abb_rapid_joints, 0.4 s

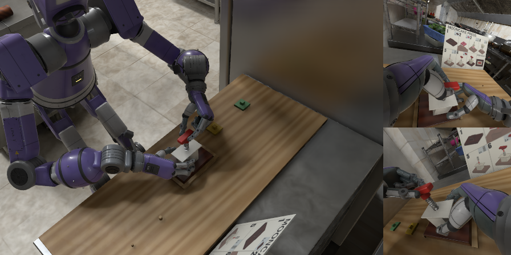R joints 55 29 -38 109 46 -40 66, 530 36 69, 0 88 -47, 100 0 0, 67, tips 15 4 125, 24 84 125, 6 86 125, -10 40 66. L joints 58 32 -18 120 53 -69 59, 533 62 157, 3 -77 -64, -100 -3 -1, 8, tips 17 -29 124, 16 -59 125, 7 -45 63, -10 -44 56. Torso joints 365. Base. Camera 1040 -403 973, -48 46 -75, 73 68 -5
T_ROB_R: MoveAbsJ [55.4,29.1,-38.5,109.3,45.9,-40.3,65.8], vmax, fine, tool0;
T_ROB_R: g_MoveTo 66.6;
T_ROB_R: Set_thumb [15.5,3.8,124.5];
T_ROB_R: Set_index [23.8,84.4,125.3];
T_ROB_R: Set_middle [6.4,86.4,125.0];
T_ROB_R: Set_ring [-9.9,40.2,65.9];
T_ROB_L: MoveAbsJ [58.4,31.9,-17.9,120.1,53.3,-69.4,59.4], vmax, fine, tool0;
T_ROB_L: g_MoveTo 7.8;
T_ROB_L: Set_thumb [17.0,-29.2,124.1];
T_ROB_L: Set_index [15.6,-59.3,125.4];
T_ROB_L: Set_middle [6.8,-44.7,62.7];
T_ROB_L: Set_ring [-10.0,-43.5,55.9];
Set_torso [365.4];
Set_base [0.0,0.0,0.0];

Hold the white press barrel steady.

T_ROB_R: MoveAbsJ [55.3,28.5,-38.7,109.0,45.1,-40.3,65.9], vmax, fine, tool0;
T_ROB_R: g_MoveTo 51.8;
T_ROB_R: Set_thumb [14.5,12.1,124.4];
T_ROB_R: Set_index [23.8,76.6,125.3];
T_ROB_R: Set_middle [6.3,78.2,125.1];
T_ROB_R: Set_ring [-9.9,40.2,65.7];
T_ROB_L: MoveAbsJ [58.4,31.9,-17.9,120.0,53.3,-69.5,59.3], vmax, fine, tool0;
T_ROB_L: g_MoveTo 0.0;
T_ROB_L: Set_thumb [20.4,-64.2,108.3];
T_ROB_L: Set_index [23.0,-25.0,107.3];
T_ROB_L: Set_middle [6.8,-44.8,62.7];
T_ROB_L: Set_ring [-10.0,-43.1,55.9];
Set_base [-0.1,0.0,0.0];
